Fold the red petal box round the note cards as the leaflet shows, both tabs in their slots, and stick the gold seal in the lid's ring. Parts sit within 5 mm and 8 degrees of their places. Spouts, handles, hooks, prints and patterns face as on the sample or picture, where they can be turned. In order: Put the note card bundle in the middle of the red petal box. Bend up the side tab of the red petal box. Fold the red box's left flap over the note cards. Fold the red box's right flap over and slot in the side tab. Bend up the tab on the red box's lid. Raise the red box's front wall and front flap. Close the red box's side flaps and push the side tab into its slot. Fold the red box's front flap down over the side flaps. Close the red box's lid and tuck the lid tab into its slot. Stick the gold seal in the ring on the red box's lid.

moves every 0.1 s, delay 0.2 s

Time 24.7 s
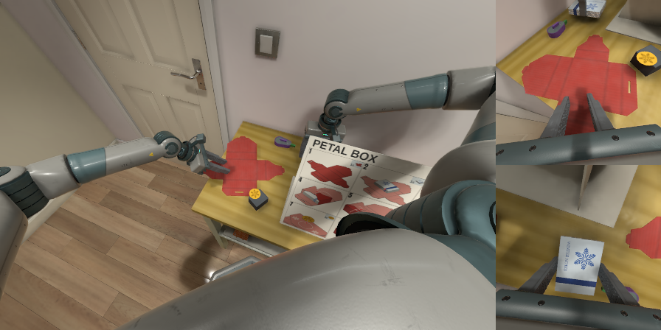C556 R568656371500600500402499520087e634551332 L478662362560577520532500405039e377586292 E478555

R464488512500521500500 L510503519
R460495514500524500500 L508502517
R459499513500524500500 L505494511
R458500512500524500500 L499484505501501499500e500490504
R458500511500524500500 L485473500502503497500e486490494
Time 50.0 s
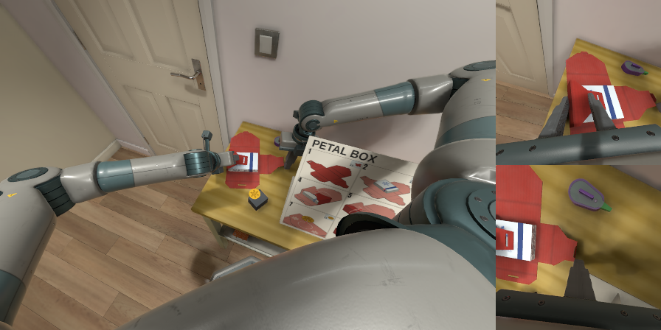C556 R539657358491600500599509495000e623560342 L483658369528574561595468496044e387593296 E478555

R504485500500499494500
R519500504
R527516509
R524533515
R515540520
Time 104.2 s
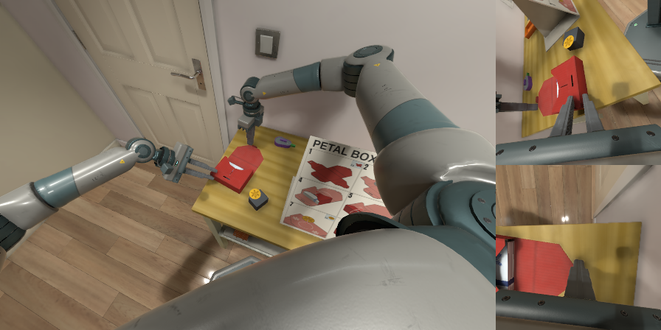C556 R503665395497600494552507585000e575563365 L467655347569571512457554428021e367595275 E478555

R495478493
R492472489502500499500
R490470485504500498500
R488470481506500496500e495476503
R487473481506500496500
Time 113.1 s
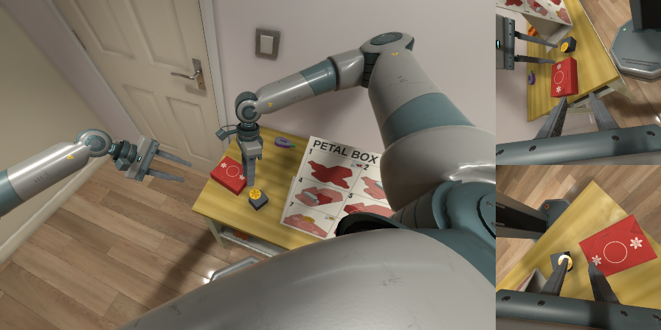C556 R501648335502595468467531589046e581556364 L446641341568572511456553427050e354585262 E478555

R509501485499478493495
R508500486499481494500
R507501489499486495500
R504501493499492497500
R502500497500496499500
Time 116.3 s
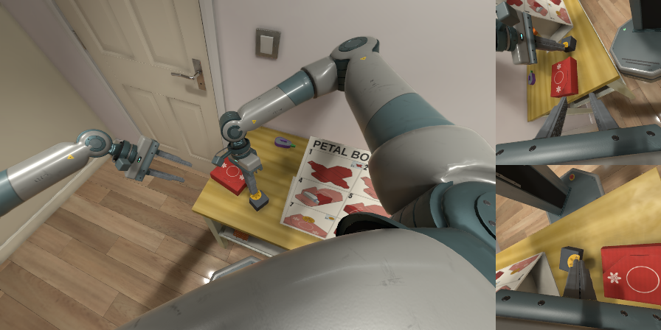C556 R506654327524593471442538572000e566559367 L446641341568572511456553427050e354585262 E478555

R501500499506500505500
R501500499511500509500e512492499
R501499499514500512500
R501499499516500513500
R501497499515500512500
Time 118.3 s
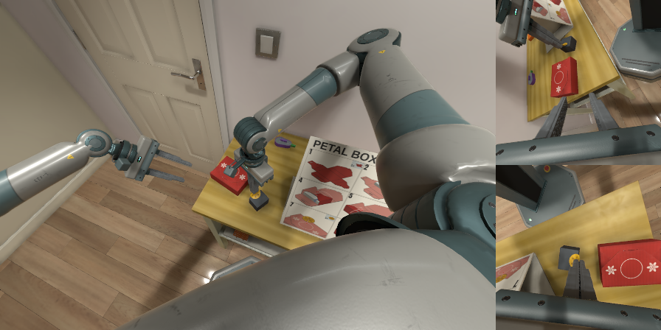C556 R506651327505600494438508578000e574555366 L446641341568572511456553427050e354585262 E478555

R493478508500481500500
R491480510500477500500
R491487510500476500500e489482502
R491494510500475499500e488488503
R491498511500475499500e486493502
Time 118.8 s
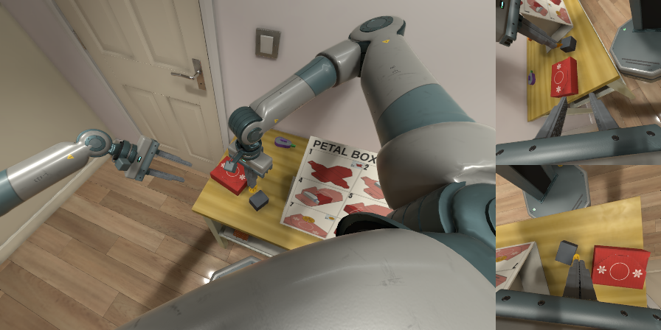C556 R503644330506600495422508562000e573549366 L446641341568572511456553427050e354585262 E478555

R491500511500475499500e487495502
R491502510500475500500
R491501510500476500500
R492501511500475500500
R492501511500475499500
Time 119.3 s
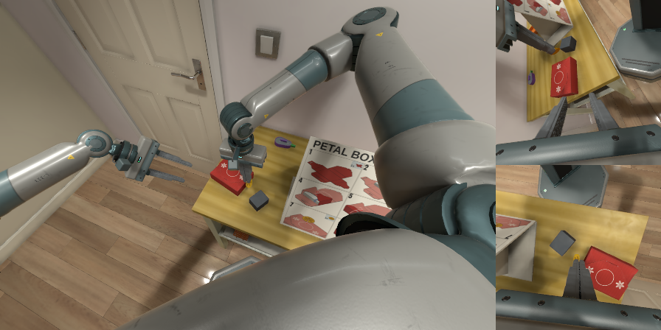C556 R500644335508600498405509530000e567546367 L446642341568572511456553427050e354585262 E478555

R492501511500475499500
R491501511500476500500
R491501511500476500500
R491501510500475500500e488496500
R492500510501475500500
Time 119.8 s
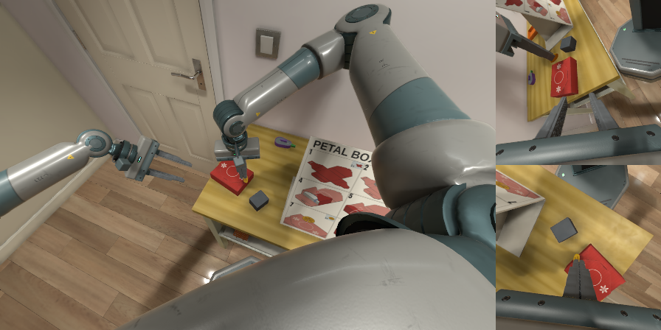C556 R496644339509600500401509495000e563545367 L446641341568572511456553427050e354585262 E478555

R491500510501475500500
R491500511500475500500
R491501511500475499500
R492501511500475499500
R491501510500476499500
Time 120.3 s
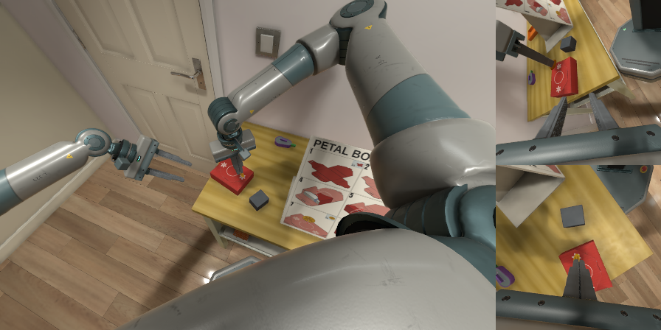C556 R492644344509600504409510460000e560542367 L446641341568572512456553427050e354584262 E478555

R491501511500476500500
R492501510500475500500e493496500
R492502510500476500500
R492505507499480501500
R492510502498485502500
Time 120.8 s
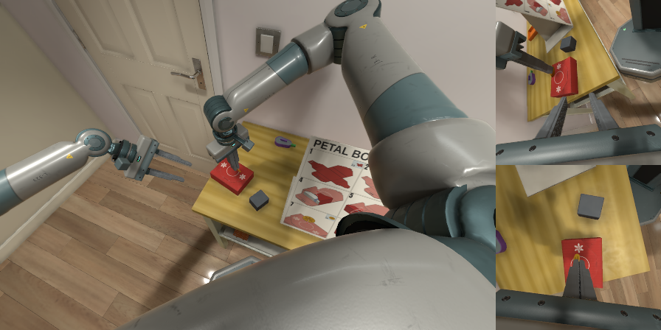C556 R488645349508599507428510431000e557542367 L446641341568572511456553427050e354584262 E478555

R493516497496491503500
R494518494496495504500
R496514495
R499507497498500502500
hold
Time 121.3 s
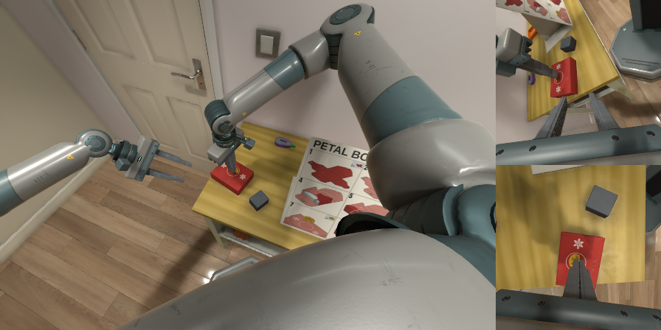C556 R485651349504600504441505419000e556545368 L446641341568572511456553427050e354585262 E478555

hold
hold
R500499500
R500500502
R500504502
R500507501
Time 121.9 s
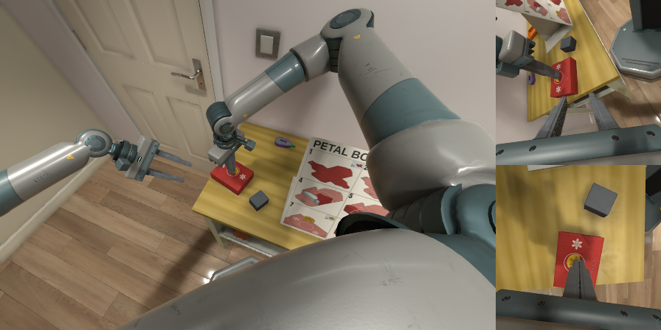C556 R485652349503600502441503419000e556547368 L446641341568572511456553427050e354585262 E478555

R500507499
R501504499500500500536
hold
hold
hold
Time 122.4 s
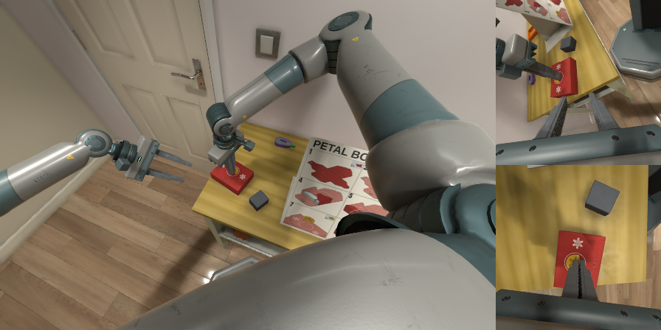C556 R484654350503600502441504419018e556548368 L446641341568572512456553427050e354585262 E478555

hold
hold
R500500499
R500502499
hold
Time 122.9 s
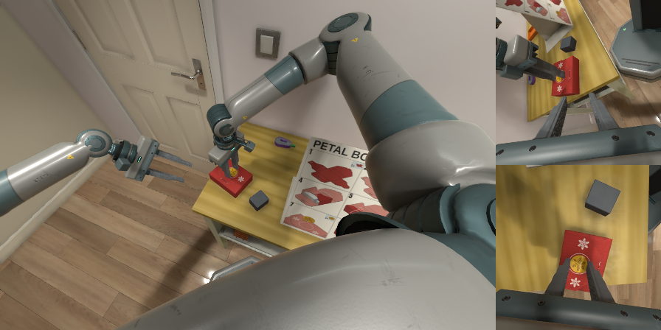C556 R485654349503600502441503419037e556548368 L446641341568572511456553427050e354585262 E478555

R501502500
R501502500
hold
hold
R501499499
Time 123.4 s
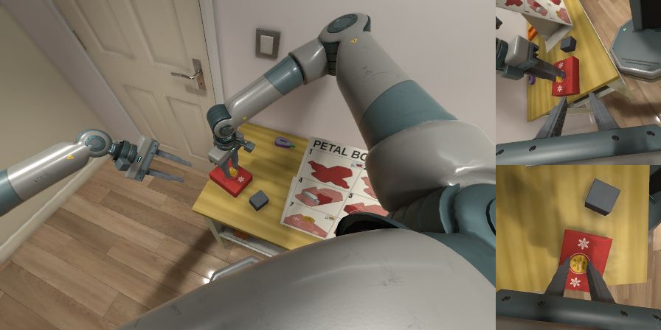C556 R484655350502600502441503419037e556549368 L446641341568572512456553427050e354585262 E478555

R501497499
R501495499
R501493499
hold
hold
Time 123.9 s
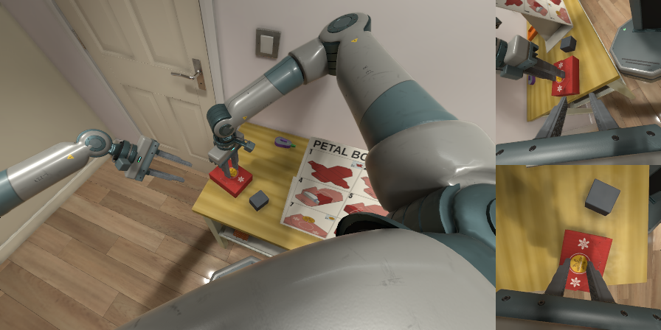C556 R484654349503600502441503419037e556549368 L446641341568572511456553427050e354585262 E478555

hold
hold
R500498495499503501503
R500497492498505502500
R500497491498505502500
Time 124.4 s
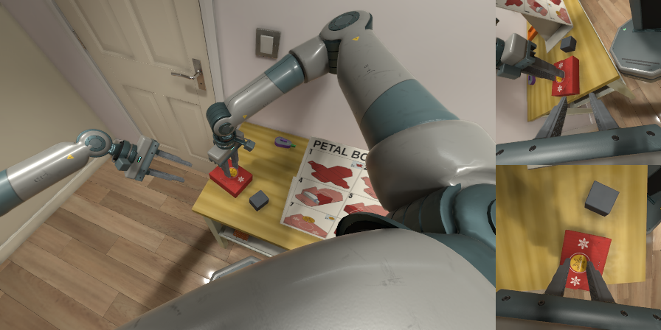C556 R484653349503600502441503419037e556548368 L446641341568572511456553427050e354585262 E478555

hold
hold
hold
hold
hold
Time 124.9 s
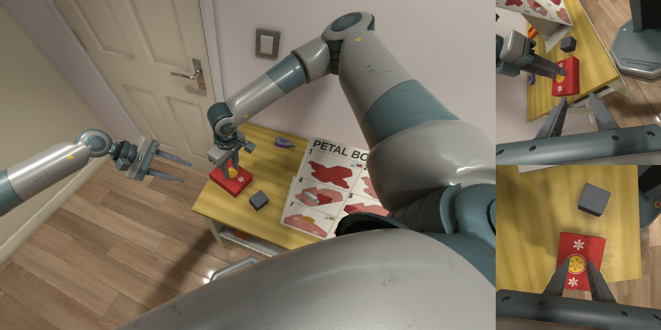C556 R484653347501600500437501422040e558548368 L446641341568572511456553427050e354585262 E478555

R501500500
R501501500500500500468
R501503500
R501504500
R501507499
R501510499
hold
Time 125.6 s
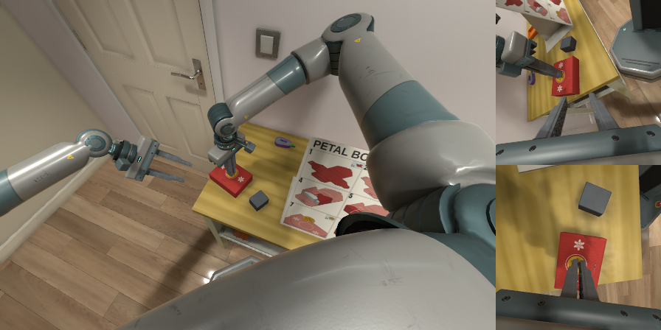C556 R484653347501600500437501422005e558549368 L446641341568572511456553427050e354585262 E478555

hold
R501500499
R501494499
R501487499e502490500
R502478499e505484500
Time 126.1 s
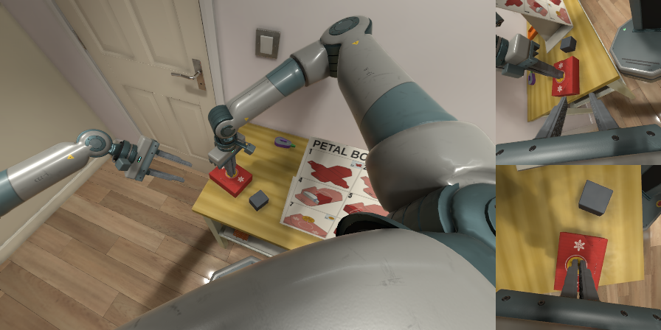C556 R484655348501600501437501422005e557550368 L446641341568572512456553427050e354585262 E478555

R509468499e513478499
R518462500500500500513e524474498
R529460500e536473496
R535462501500500500532e540474493
R534469501e539480493
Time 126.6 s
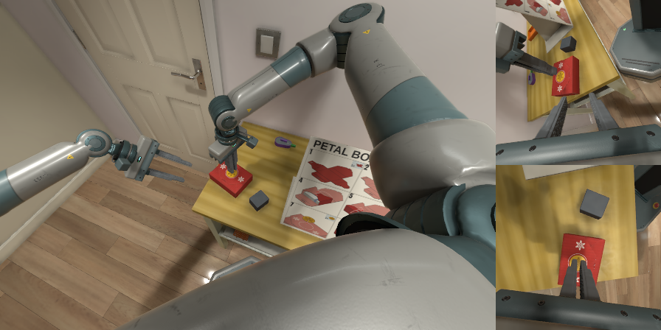C556 R487646347501600500437501422019e561543367 L446641341568572512456553427050e354585262 E478555

R527476500e529484493
R516485500e518491496
hold
hold
hold
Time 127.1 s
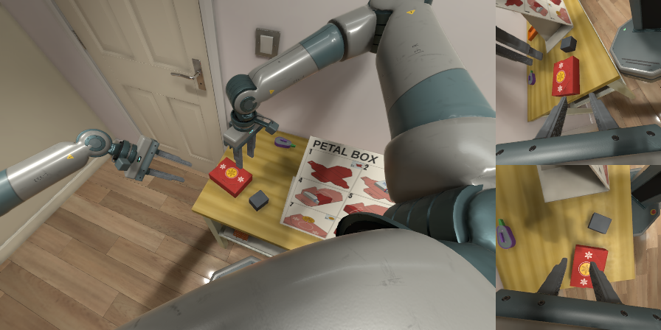C556 R498634348500600500437501422051e575535365 L446641341568572511456553427050e353585262 E478555

hold
hold
hold
hold
hold
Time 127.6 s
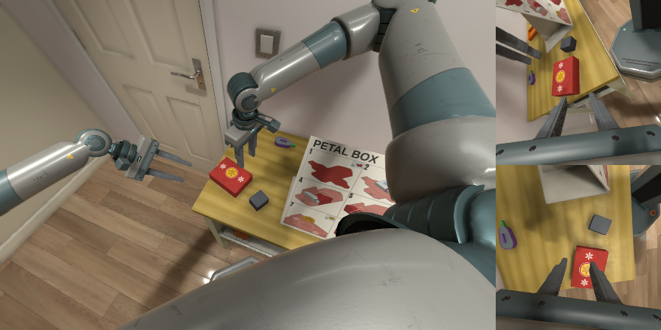C556 R499633348501600500437501422051e576534364 L446641341568572511456553427050e354584262 E478555

hold
R501499499
hold
hold
hold
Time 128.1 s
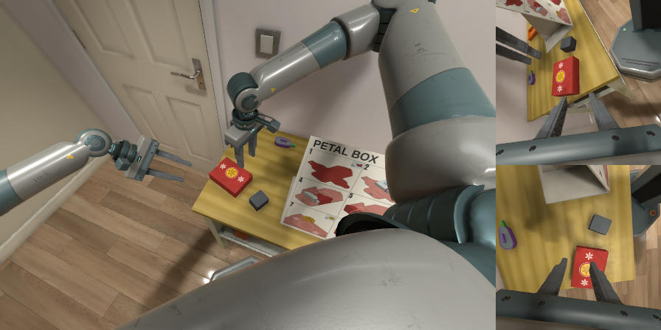C556 R499633348501600500437501422051e576534365 L446641341568572511456553427050e354584262 E478555

done
